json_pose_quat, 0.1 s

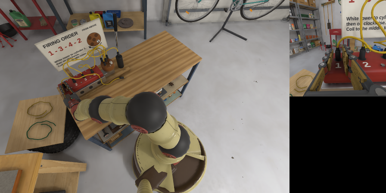R 797 288 145, 100 0 -1, 0 -100 0, 26. Base. Camera 29 155 956, 37 -30 -88, -62 -79 1
{"arm": {"position": [0.797, 0.288, 0.145], "rotation": [0.003, 0.709, 0.000, 0.705], "gripper": 0.026}, "base": [0.000, 0.000, 0.000]}

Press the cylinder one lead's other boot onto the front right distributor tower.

{"arm": {"position": [0.789, 0.287, 0.147]}}
